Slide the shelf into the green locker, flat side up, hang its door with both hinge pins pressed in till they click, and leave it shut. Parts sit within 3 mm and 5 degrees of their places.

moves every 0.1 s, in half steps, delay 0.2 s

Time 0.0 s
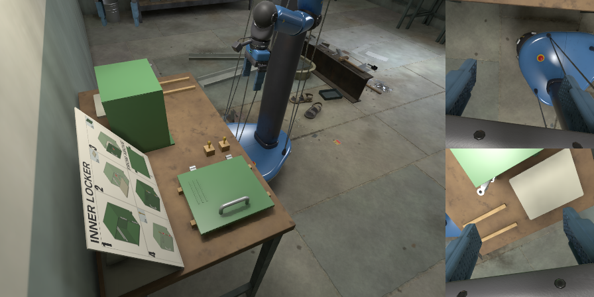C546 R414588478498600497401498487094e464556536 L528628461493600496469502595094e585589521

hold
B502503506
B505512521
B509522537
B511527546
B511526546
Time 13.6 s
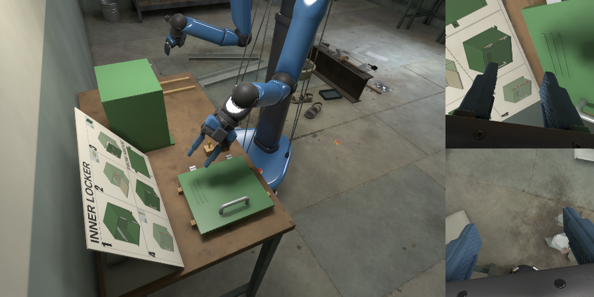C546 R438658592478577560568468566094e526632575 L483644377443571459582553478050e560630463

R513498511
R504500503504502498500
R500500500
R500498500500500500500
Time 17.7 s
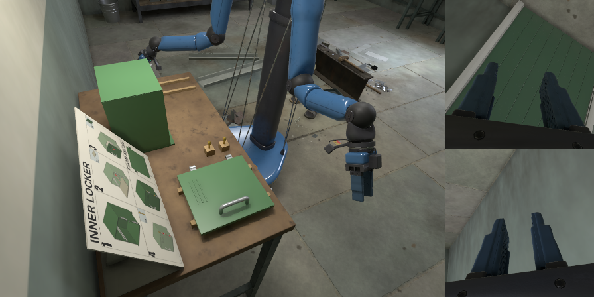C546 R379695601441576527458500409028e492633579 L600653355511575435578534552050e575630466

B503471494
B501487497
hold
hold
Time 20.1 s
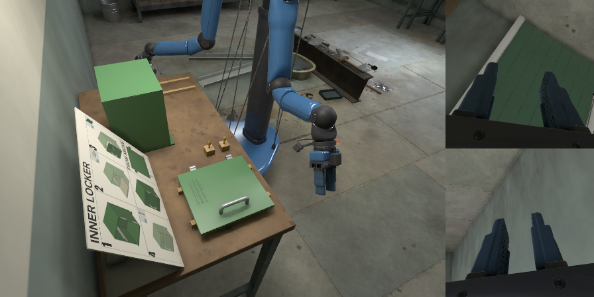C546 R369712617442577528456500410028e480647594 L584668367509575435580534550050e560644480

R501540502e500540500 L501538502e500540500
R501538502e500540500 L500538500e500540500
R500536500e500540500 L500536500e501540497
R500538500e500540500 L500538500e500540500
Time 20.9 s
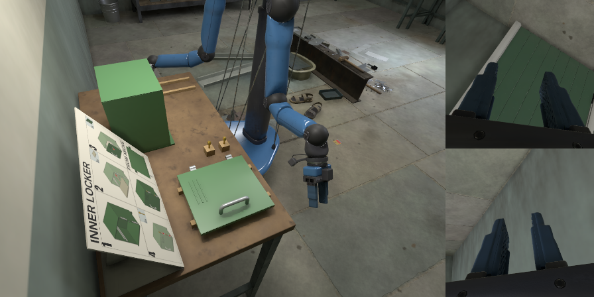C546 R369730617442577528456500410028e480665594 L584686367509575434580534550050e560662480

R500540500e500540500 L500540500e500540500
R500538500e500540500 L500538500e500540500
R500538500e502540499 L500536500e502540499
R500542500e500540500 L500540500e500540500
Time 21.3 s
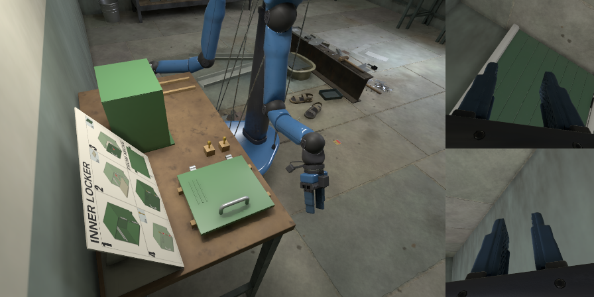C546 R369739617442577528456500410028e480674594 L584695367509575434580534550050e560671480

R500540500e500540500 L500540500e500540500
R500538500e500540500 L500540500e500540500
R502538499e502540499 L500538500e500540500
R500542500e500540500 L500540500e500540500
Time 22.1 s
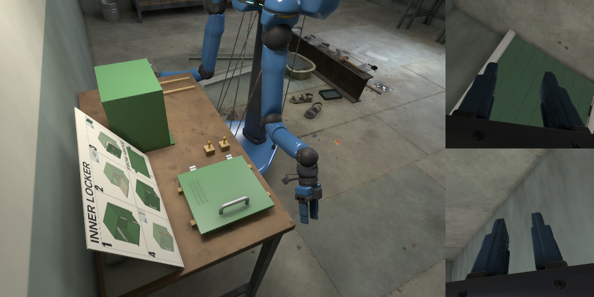C546 R369757617442577528456500410028e480692594 L584713367509575434580534550050e560689480

R500540500e500540500 L500540500e500540500
R500540500e500540500 L500540500e500540500
R500538500e500540500 L501538502e500540500
R500536500e500540500 L500536500e500540500
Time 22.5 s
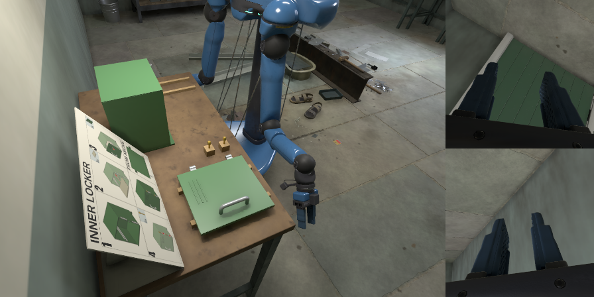C546 R369766617442577528456500410028e480701594 L584722367509575434580534550050e560698480

R500540500e500540500 L500540500e500540500
R500540500e500540500 L500540500e500540500
R500538500e500540500 L500540500e500540500
R501540502e500540500 L500540500e500540500
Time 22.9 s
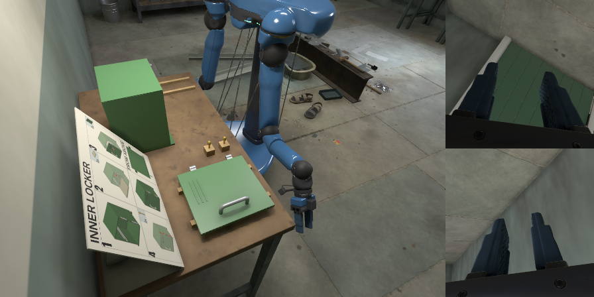C546 R369775617442577528456500410028e480710594 L584731367509575434580534550050e560707480

R500540500e500540500 L500538500e500540500
R500540500e500540500 L500540500e500540500
R500538500e500540500 L500538500e500540500
R500536500e502540499 L500536500e500540500
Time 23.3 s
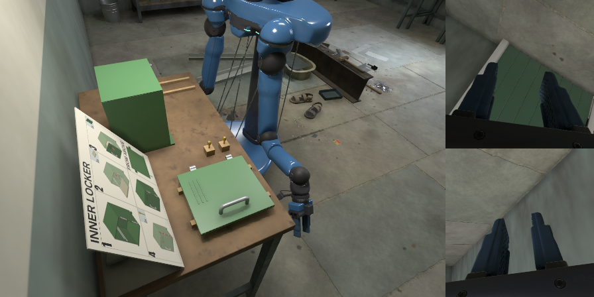C546 R369784617442577528456500410028e480719594 L584740367509575434580534550050e560716480

R500534500e502540499 L500532500e502540499
R500528500e503540501 L500528500e501538497
R500520500e503528501 L500522500e501528497
R500514500e500516500 L501516502e500516500
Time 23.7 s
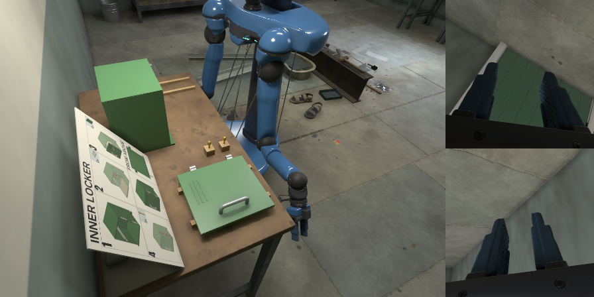C546 R369792617442577528456500410028e480728594 L584747367509575434580534550050e560725480

R500508500e500506500 Le500508500
L500504500
hold
hold
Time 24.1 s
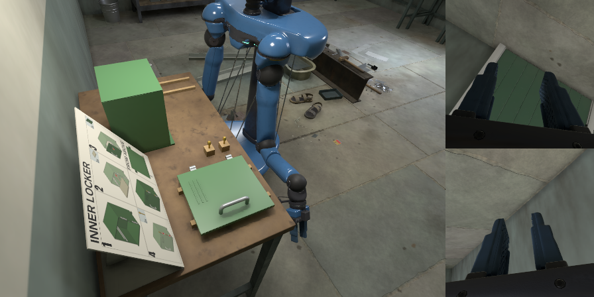C546 R369794617442577528456500410028e481732594 L585750367509575434580534550050e560729479

hold
R500506500 L500506500
R500516500e500516500 L500516500e500516500
R500528500e500532500 L501528502e500532500
R500538500e500540500 L500538500e500540500
R500546500e498540501 L500546500e499540503
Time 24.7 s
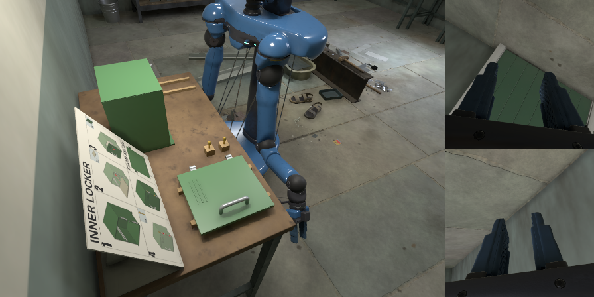C546 R369796617442577528456500410028e480733594 L584752366509575434580534550050e560730480

R500550500e498540501 L500550500e499542503
R500548500e498540501 L500548500e499542503
R500542500e500540500 L500542500e500540500
R500540500e500540500 L500538500e500540500
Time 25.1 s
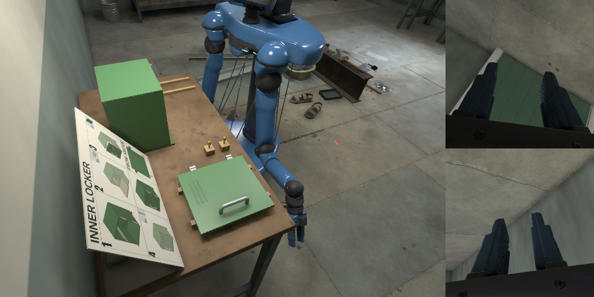C546 R369806617442577528456500410028e480742594 L585762367509575435580534550050e560739480

R500538500e502540499 L500536500e500540500
R500538500e502540499 L500538500e500540500
R500538500e500540500 L500540500e500540500
R500540500e500540500 L500540500e500540500
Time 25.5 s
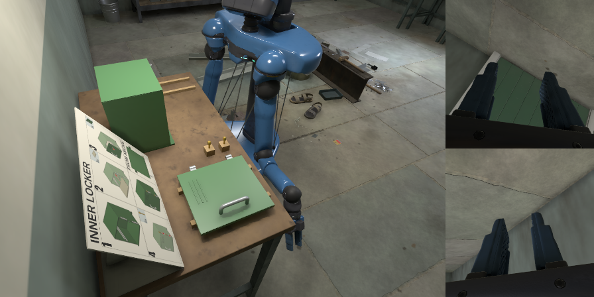C546 R369815617442577528456500410028e480751594 L584771367509575434580534550050e560748480

R500540500e500540500 L500538500e500540500
R500540500e500540500 L500540500e500540500
R500540500e500540500 L500540500e500540500
R500538500e502540499 L500538500e500540500
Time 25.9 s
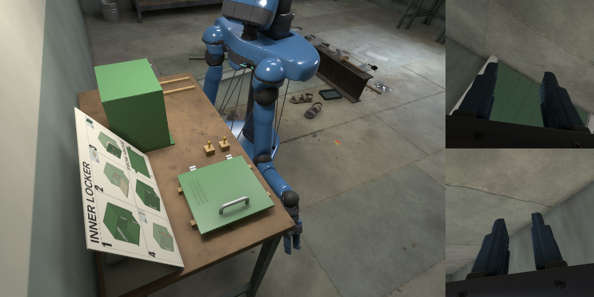C546 R369824617442577528456500410028e480760594 L584780367509575434580534550050e560757480

R500538500e502540499 L500538500e500540500
R502536499e502540499 L500536500e500540500
R500528500e504540500 L500528500e501540497
R500516500e503528501 L500516500e501526497
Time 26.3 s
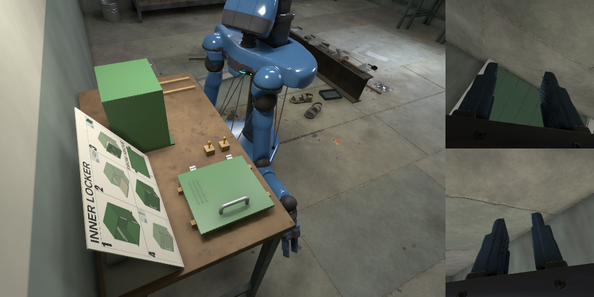C546 R369833617442577528456500410028e480769594 L584789367509575434580534550050e560766480

hold
hold
hold
hold
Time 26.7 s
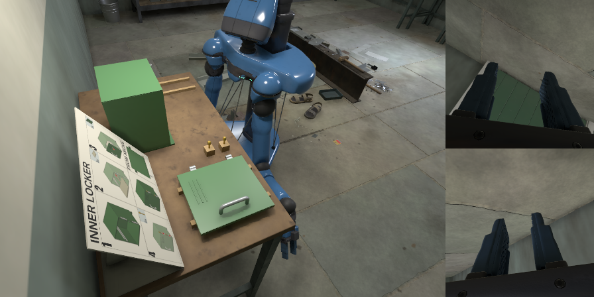C546 R369837617442577528456500410028e481775594 L584793367509575434580534550050e560772479

hold
R504512484
R507524465
R511534449
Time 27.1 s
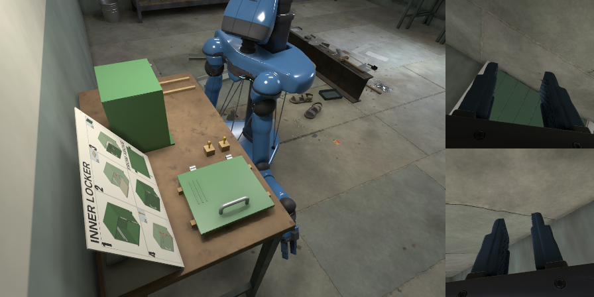C546 R369837616442577528456500410028e481775594 L584793367509575434580534550050e560772480

R513538439
R515540435
R513540436
R513542436
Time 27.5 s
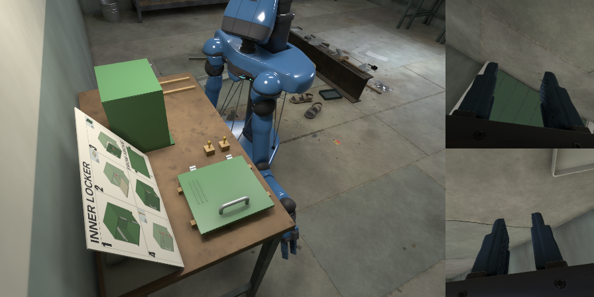C546 R371845604442577528456500410028e481775592 L584793367509575434580534550050e560772480

R513540439500500500500
R511532449
R508522463
R502512480
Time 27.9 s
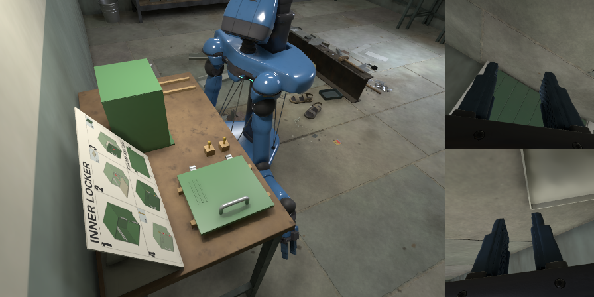C546 R374854591442576529456500410028e479775590 L584793367509575434580534550050e560772480

R501504495
hold
hold
R495510503500500500490
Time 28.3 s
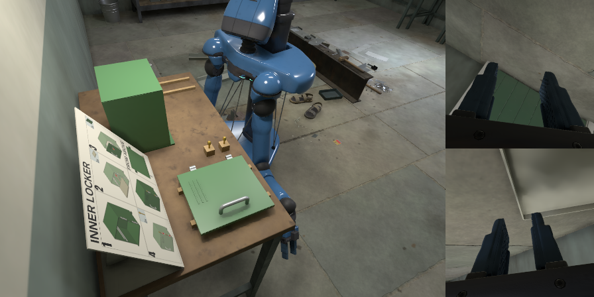C546 R375856587442576528456500410028e478775589 L584793367509575434580534550050e560772480

R491522505
R490526506
R489526504
R490526506
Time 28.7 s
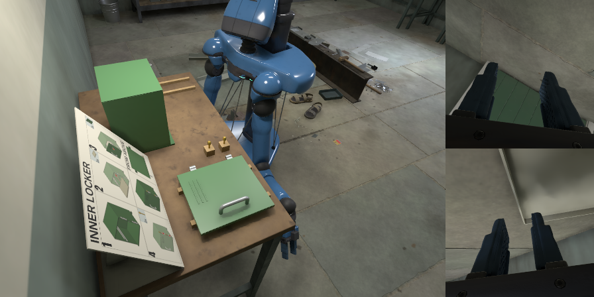C546 R374860588442576528456500410028e475774589 L584793367509575434580534550050e560772480

R490524506
R490524506
R490522506
R495512503
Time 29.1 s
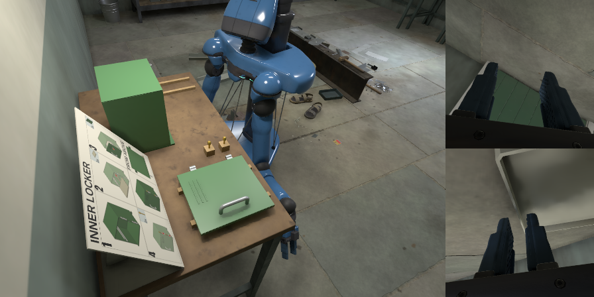C546 R371865589442576528456500410018e469773587 L584793367509575434580534550050e560772480

R500504500499500498500
hold
R500500500500500500482
hold
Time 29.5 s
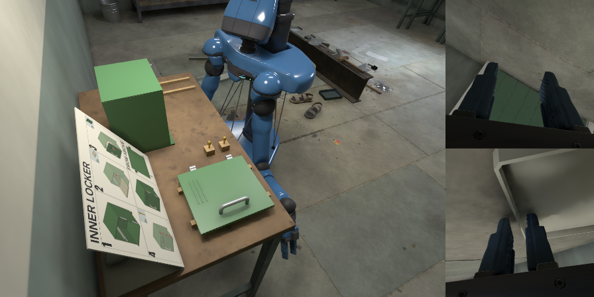C546 R371868590442577528456500410018e464771587 L584793367509575434580534550050e560772480

hold
hold
hold
hold
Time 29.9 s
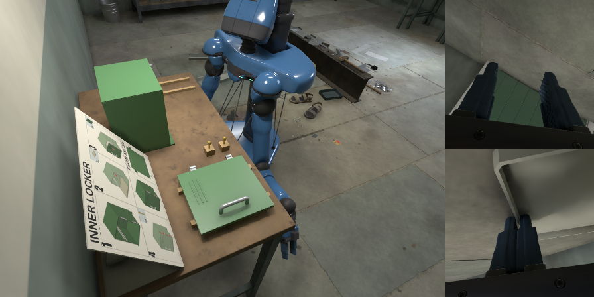C546 R371868590442577528456500410002e464771587 L584793367509575434580534550050e560772480

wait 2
R506482518509498495500
R510462536518496491500
R514448547524496490500
R516438554530496487500
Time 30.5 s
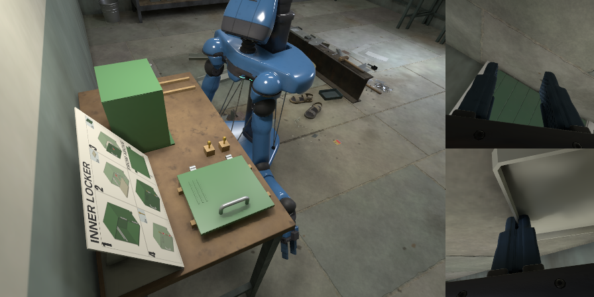C546 R371865592444577531458505410002e466772587 L584793367509575434580534550050e560772480

R513434557533492485500
R510434559534490487500
R507436559535488488500
R503436556537486487500
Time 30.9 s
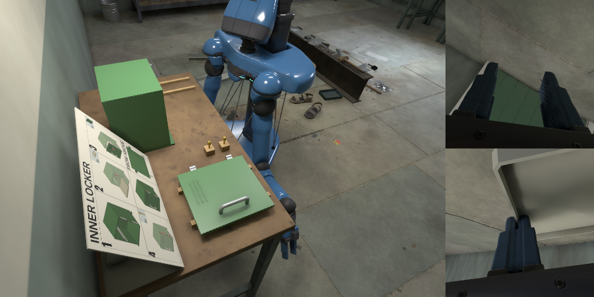C546 R374852604449574545465530411002e475774590 L584793367509575434580534550050e560772480

R497438553538484489500
R492442549537482492500
R489446544535482493500
R483450538535480493500
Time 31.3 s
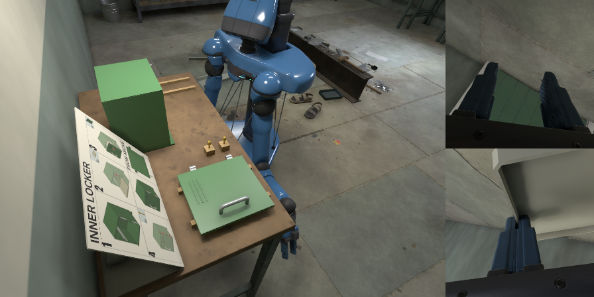C546 R375838617449563558479557420002e479775591 L584793367509575434580534550050e560772480

R477454532536478495500
R475458529536478497500
R474462523534478498500
R471464517535478500500
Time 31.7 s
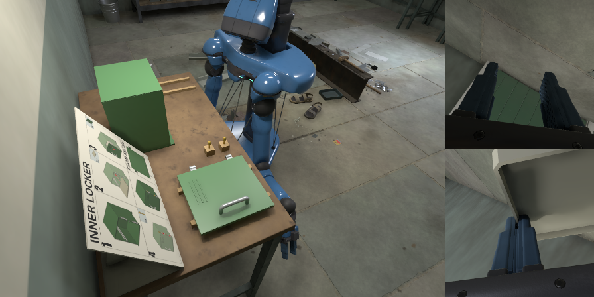C546 R370828625442549565494578437002e481775592 L584793367509575434580534550050e560772480

R469468511534476503500
R468472505533476504500
R467474499533476504500
R465476493533474504500
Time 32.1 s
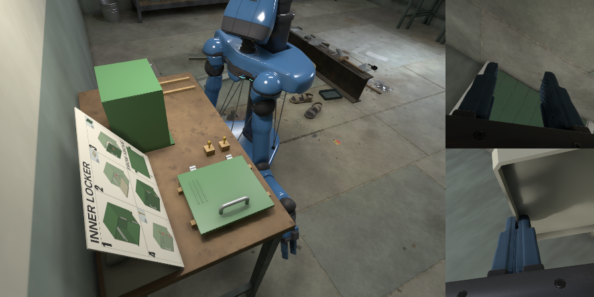C546 R364821628430530565503592460002e480775592 L584793367509575434580534550050e560772480

R468480486532474507500
R468480482530474508500
R471466478528472509500
R474444480524472509500
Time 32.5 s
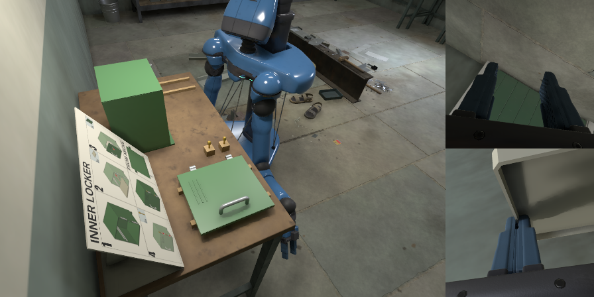C546 R356816626417512555504599485002e477775593 L584793367509575434580534550050e560772480

R482420490515480505500
R489402497505486501500
R492406498501488502500
R494418494502488503500
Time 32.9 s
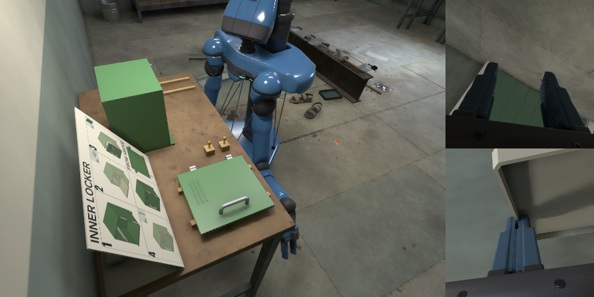C546 R351803623408502540501600499002e479775594 L584793367510575434580534550050e560772480

R495430487502484503500
R491450454501466502500
R490472425501452502500
R499486436500458500500
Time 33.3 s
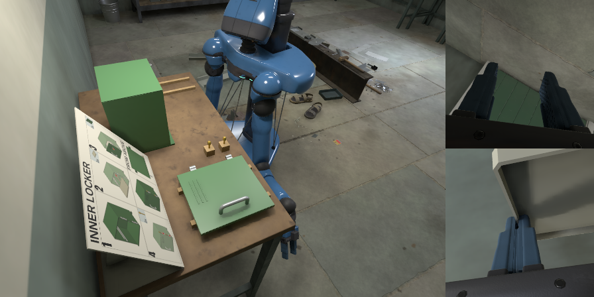C546 R350787620404501527501600499002e484775594 L584793367509575434580534550050e560772480

R505488457501468502500
R519480461501466502500
R531470454501460502500
R542462449501460502500
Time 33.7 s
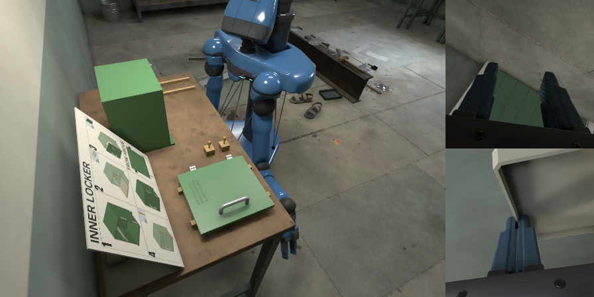C546 R350784607400500497500600499002e486776594 L584793367510575434580534550050e560772480

R548458448501458502500
R550456451500458500500
R550456451500458500500
R552458450501458502500
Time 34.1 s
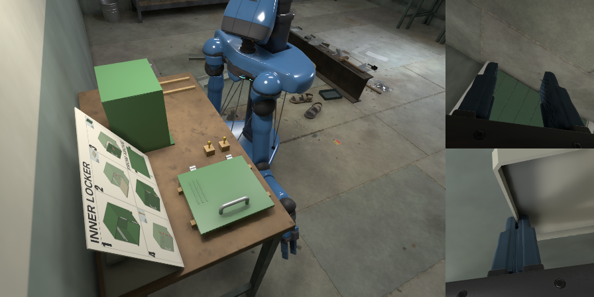C546 R360776596406500465500600500002e491776593 L584793367509575434580534550050e560772480

R553458452499458503500
R551456453498458501500
R551456453500458500500
R554456454500458500500
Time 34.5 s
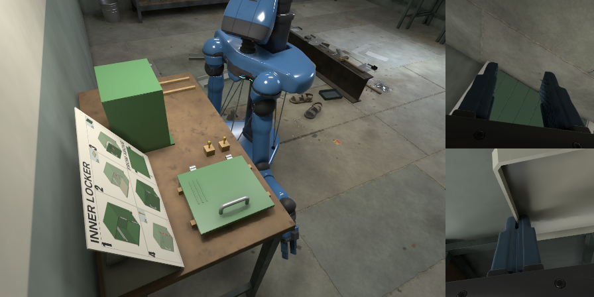C546 R372767585422500437500600500002e492776593 L584793367509575434580534550050e560772480

R554456454498456501500
R553458457498458501500
R550462459501462502500
R539468468501470502500
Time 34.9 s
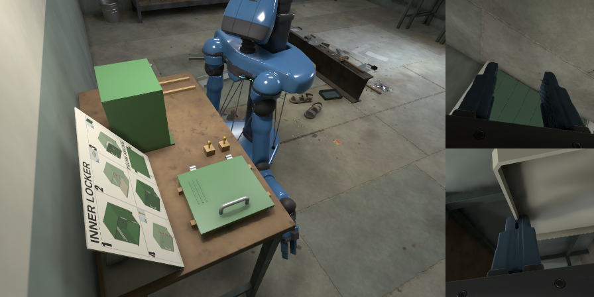C546 R384758575446500416501600500002e488776594 L584793367509575434580534550050e560772480

R527476479498478501500
R514488489497488499500
hold
hold
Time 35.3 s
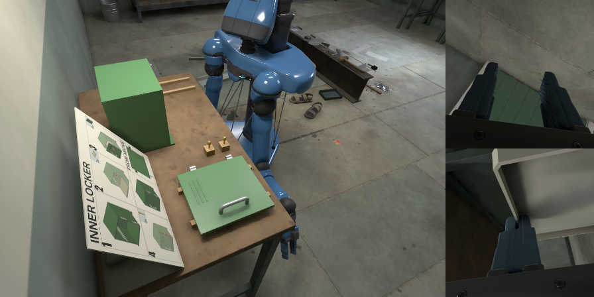C546 R392752569465500406500600500002e484775596 L584793367509575434580534550050e560772480

hold
R500496500 L500498500
R500490500 L500492500
R500484500e498488501 L500486500e500488500
R500478500e500476500 L502480499e500478500
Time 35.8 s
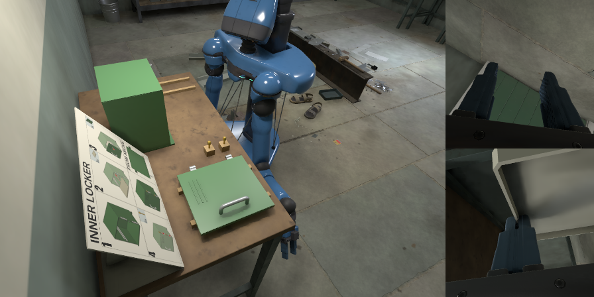C546 R392752569465500406501600500002e483775596 L584793367509575435580534550050e560772480

R500472500e500470500 L502476499e500470500
R500468500e500468500 L500470500e500468500
R500462500e500464500 L500462500e500464500
R500456500e498460501 L501458502e500460500
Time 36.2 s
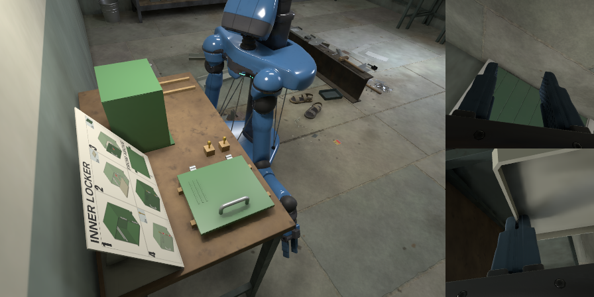C546 R392746569465500406501600500002e483771596 L585788366509575434580534550050e560768479

R500448500e498458501 L500452500e500458500
R500446500e498458501 L500450500e501458497
R500452500499500503500e498460501 L500452500e501458497
R500458500e500460500 L500460500e500460500
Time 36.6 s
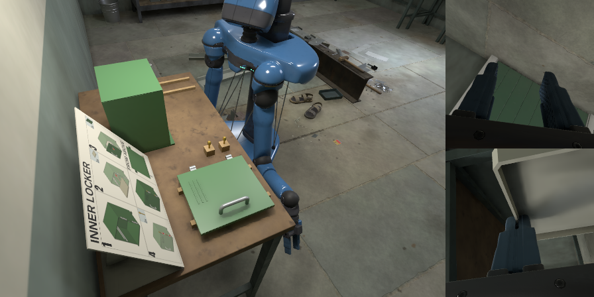C546 R392736569465500406501600500002e483762596 L584778367509575434580534550050e560759479

R500460500e500460500 L500462500e500460500
R503458501e500460500 L500462500e500460500
R503458501e500460500 L500460500e500460500
R500456500e500460500 L500458500e500460500
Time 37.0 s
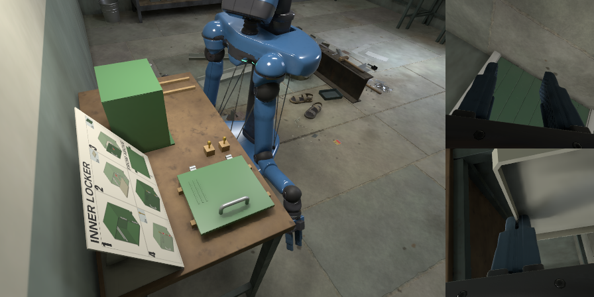C546 R392727569465500406500600500002e483753596 L584769367509575434580534550050e560750479

R500458500e500460500 L500460500e500460500
R500458500e500460500 L500460500e500460500
R500458500e500460500 L501460502e500460500
R500458500e500460500 L501462502e500460500
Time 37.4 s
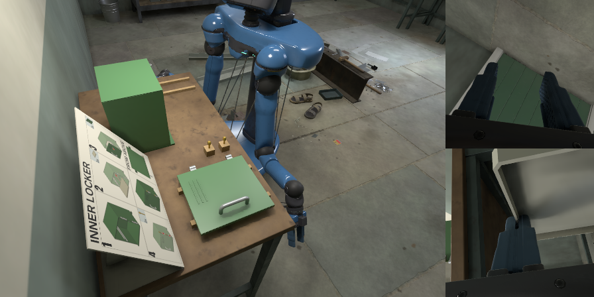C546 R392718569465500406500600500002e483744596 L584760367509575434580534550050e560741479

R500456500e500460500 L500460500e500460500
R500458500e500460500 L500458500e500460500
R500458500e500460500 L502460499e500460500
R502460499e500460500 L502462499e500460500
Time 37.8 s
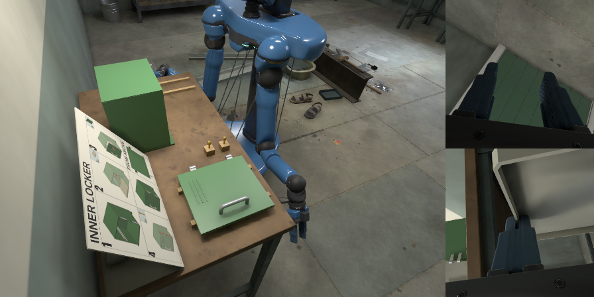C546 R392709569465500406500600500002e483735596 L584750367509575434580534550050e560732479

R502460499e502460499 L500462500e500460500
R501456502e500460500 L500458500e500460500
R501456502e498460501 L500458500e500460500
R500458500e500460500 L500460500e500460500
